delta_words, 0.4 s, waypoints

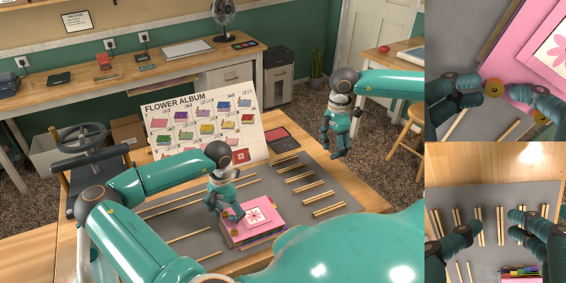R 311 610 745, -1 100 1, 34 1 -94, 30, tips 0 -24 145, 12 23 146, -12 23 147. L -32 704 591, 0 100 1, 78 0 -63, 28, tips 0 24 129, 12 -23 131, -12 -20 130. Base. Camera 1638, -6 59 81, 100 10 0

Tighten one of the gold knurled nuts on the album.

R right 0 open 1t500500500i500500500m500500500 L up 3 ccw 2 open 1t500500500i500501500m500498501 B500500500
